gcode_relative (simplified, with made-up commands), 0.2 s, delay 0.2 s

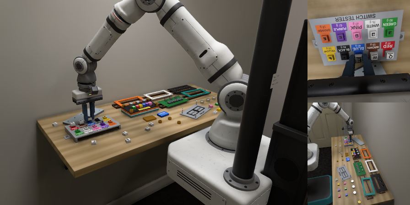R 561 271 47, 0 0 -100, 3 100 0, 17. Camera -328 664 498, 71 -59 -37, -63 -78 3

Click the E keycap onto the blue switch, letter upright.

G91 G1 X-0.2 Y0.1 Z-6.2 A0.0 B0.0 C0.0 S0.0
